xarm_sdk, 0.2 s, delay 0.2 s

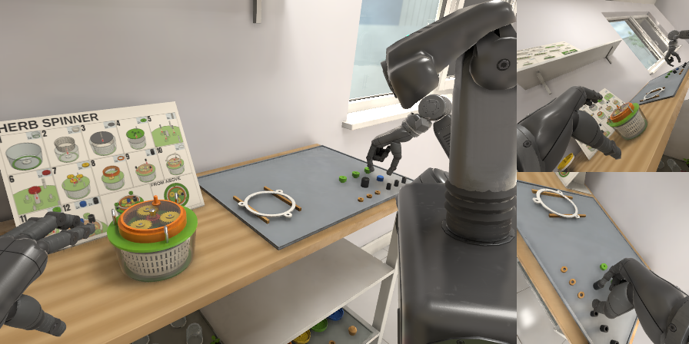R 142 -607 79, 0 1 -100, 99 -15 0, 20, tips 15 22 125, 16 72 126, 6 44 74, -10 40 66, -21 39 59. L 502 157 182, 15 -75 -64, -12 63 -77, 96, tips 15 12 123, 21 -106 124, 4 -106 125, -13 -107 122, -28 -104 102. Base. Camera 182 385 467, 30 -86 -40, -94 -34 2
right.set_servo_cartesian([142.5, -606.8, 79.3, 179.9, -0.5, 81.3])
right.set_gripper_position(179)
right.move_thumb(15.0, 22.3, 124.5)
right.move_index(15.6, 71.5, 125.7)
right.move_middle(6.0, 43.5, 74.5)
right.move_ring(-10.0, 40.0, 65.7)
right.move_little(-21.4, 39.3, 59.4)
left.set_servo_cartesian([501.7, 156.6, 181.7, -130.1, 0.3, -169.2])
left.set_gripper_position(850)
left.move_thumb(15.1, 12.0, 123.1)
left.move_index(21.1, -105.7, 124.2)
left.move_middle(4.0, -106.2, 125.3)
left.move_ring(-12.5, -106.9, 121.5)
left.move_little(-28.1, -104.4, 102.2)
base.move(0.0, 0.0, 0.0)

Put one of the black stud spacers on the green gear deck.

right.set_servo_cartesian([109.9, -646.0, 59.9, 180.1, -0.1, 81.3])
right.move_thumb(15.0, 22.6, 124.5)
right.move_index(15.4, 71.8, 125.7)
right.move_middle(5.9, 44.3, 74.1)
right.move_ring(-10.0, 40.1, 65.5)
right.move_little(-20.7, 39.3, 59.5)
left.set_servo_cartesian([501.4, 156.5, 181.9, -130.0, 0.2, -169.2])
base.move(0.1, 0.0, 0.0)
